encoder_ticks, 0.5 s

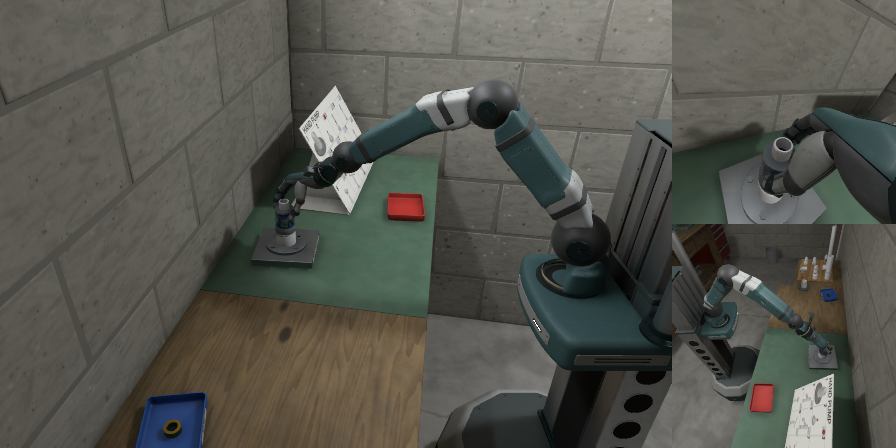R joints 25 34 91 7 42, 708 -259 886, 43 24 -87, 55 -83 4, 53, tips 15 13 124, 21 80 125, 4 81 125. Torso joints 485. Base. Camera 566 937 1572, 1 -85 -52, -100 -1 0
2328,2437,3082,2126,2521,53,15,13,124,21,80,125,4,81,125,485,0,0,2048

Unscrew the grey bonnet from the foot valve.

2330,2427,3141,2019,2622,29,17,44,117,20,60,122,4,70,123,485,0,0,2048
